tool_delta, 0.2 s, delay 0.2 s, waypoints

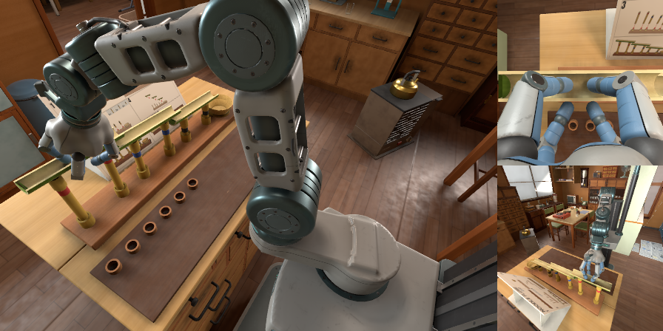R -347 453 407, -42 89 16, 89 37 26, 36, tips 0 -28 157, 28 0 157, 0 27 157, -27 0 157. Base. Camera 694, 5 74 67, 100 -6 0

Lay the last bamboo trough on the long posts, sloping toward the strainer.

R505512452500500500536t500481501i519500500m500519500r481500500 B500500500
